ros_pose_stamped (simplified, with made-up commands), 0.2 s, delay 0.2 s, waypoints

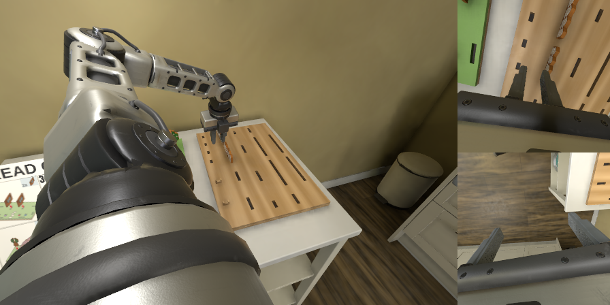R 402 46 347, 0 0 -100, 0 100 0, 110. L 301 621 106, 3 24 -97, 100 -8 1, 24. Base. Head 64 39. Camera 78 77 519, 34 70 -63, 90 -44 0
right_pose: {position: {x: 0.4015, y: 0.0459, z: 0.3471}, orientation: {x: 0.000, y: 1.000, z: 0.000, w: 0.000}}
right_gripper: {position: 0.1100}
left_pose: {position: {x: 0.3007, y: 0.6209, z: 0.1060}, orientation: {x: -0.730, y: -0.672, z: -0.093, w: 0.081}}
left_gripper: {position: 0.0242}
base: {forward: 0.0000, left: 0.0000, turn_left: 0.000}
head: {pan: 1.118, tilt: 0.679}

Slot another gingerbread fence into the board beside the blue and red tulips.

right_pose: {position: {x: 0.4014, y: 0.0453, z: 0.3476}, orientation: {x: 0.000, y: 1.000, z: 0.000, w: 0.000}}
left_pose: {position: {x: 0.3392, y: 0.6222, z: 0.0840}, orientation: {x: -0.759, y: -0.638, z: -0.102, w: 0.084}}
base: {forward: -0.0001, left: 0.0000, turn_left: 0.000}
